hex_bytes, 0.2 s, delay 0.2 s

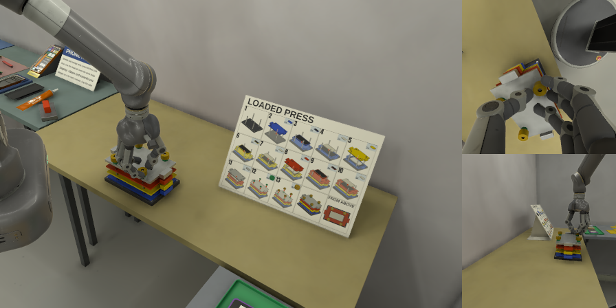R -213 676 859, -2 100 4, -87 0 -49, 24, tips 0 -23 175, 30 12 176, 0 25 178, -30 0 172. Base. Camera 794, 4 58 81, 100 -7 0

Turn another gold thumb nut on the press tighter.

7E183477E7D780949BCAC80083280C8007D580A8007CD80D80082280F800800800
